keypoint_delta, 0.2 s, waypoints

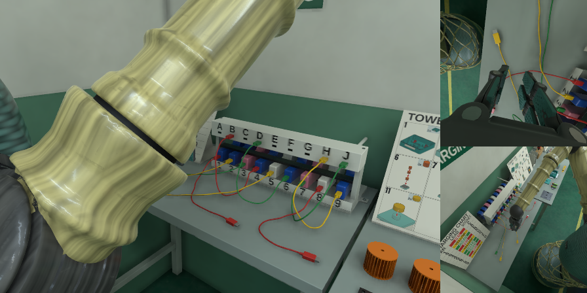R -100 316 784, 1 100 0, 63 -1 77, 31. Base. Camera 435, 1 34 94, 100 -2 0

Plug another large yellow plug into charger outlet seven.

R456534493512500493486500508 B500500500
